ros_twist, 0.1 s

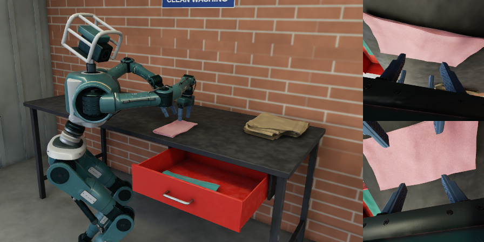R 505 93 881, -7 6 -100, 69 72 0, 71. L 440 157 885, 38 -37 -85, 70 71 0, 71. Base. Camera 172 -1599 1377, 18 94 -29, 98 -18 3

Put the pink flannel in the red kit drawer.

right_twist: {linear: {x: 0.005, y: -0.001, z: -0.040}, angular: {x: 0.00, y: 0.00, z: 0.00}}
right_gripper: {position: 0.071}
left_twist: {linear: {x: -0.001, y: -0.001, z: -0.041}, angular: {x: 0.00, y: 0.00, z: 0.00}}
left_gripper: {position: 0.071}
cmd_vel: {linear: {x: 0.000, y: 0.000}, angular: {z: 0.00}}
